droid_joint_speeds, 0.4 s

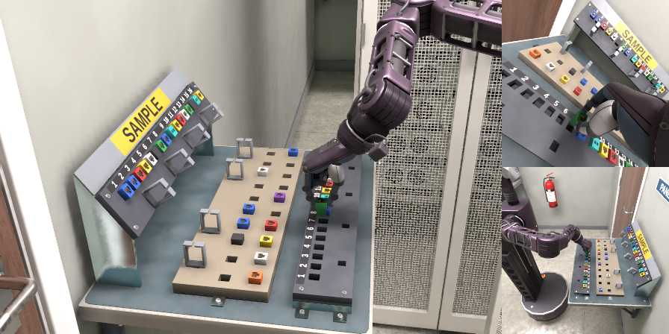R joints 101 35 -116 123 47 -70 100, 476 -60 71, 1 1 -100, 100 3 1, 8, tips 12 25 105, 13 53 106, 6 38 52, -9 36 47, -18 35 43. Torso joints 657. Base. Camera 380 789 597, 22 -85 -47, -97 -23 -5

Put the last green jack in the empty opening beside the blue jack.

[-0.06, 0.02, -0.03, 0.02, -0.09, 0.00, 0.03, 1.00, 0.000, 0.000, 0.000, 0.000, 0.000, 0.000, 0.000, 0.000, 0.000, 0.000, 0.000, 0.000, 0.000, 0.000, 0.000, 0.000, 0.000, 0.000, 0.000]
